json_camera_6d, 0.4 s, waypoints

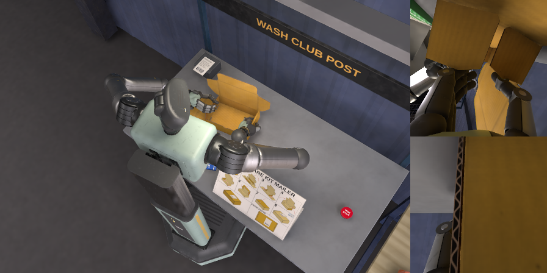R 261 -70 2042, 41 -30 86, -89 -34 31, 6, tips 0 -16 147, 23 9 145, 0 8 146, -23 6 145. L 46 -166 2062, 90 42 -6, 37 -72 58, 28, tips 0 34 147, 23 -8 147, 0 -11 146, -23 -11 147. Base. Camera 1864, -11 -44 -89
{"right": {"position": [0.261, -0.070, 2.042], "rotation": [-0.198, 0.891, 0.409, -0.889, -0.339, 0.307], "gripper": 0.006, "thumb": [0.000, -0.016, 0.147], "index": [0.023, 0.009, 0.145], "middle": [0.000, 0.008, 0.146], "ring": [-0.023, 0.006, 0.145]}, "left": {"position": [0.046, -0.166, 2.062], "rotation": [-0.204, 0.549, 0.811, 0.374, -0.722, 0.583], "gripper": 0.028, "thumb": [0.000, 0.034, 0.147], "index": [0.023, -0.008, 0.147], "middle": [0.000, -0.011, 0.146], "ring": [-0.023, -0.011, 0.147]}, "base": [0.000, 0.000, 0.000]}

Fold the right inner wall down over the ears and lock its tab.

{"right": {"position": [0.266, -0.068, 2.051], "rotation": [-0.179, 0.877, 0.446, -0.887, -0.340, 0.313], "gripper": 0.000, "thumb": [0.000, -0.016, 0.141], "index": [0.023, 0.002, 0.142], "middle": [0.000, 0.000, 0.143], "ring": [-0.023, -0.006, 0.138]}, "left": {"position": [0.046, -0.164, 2.067], "rotation": [-0.210, 0.558, 0.802, 0.373, -0.713, 0.594], "gripper": 0.030, "thumb": [0.000, 0.036, 0.147], "index": [0.023, -0.008, 0.147], "middle": [0.000, -0.011, 0.146], "ring": [-0.023, -0.011, 0.147]}, "base": [0.000, 0.000, 0.000]}
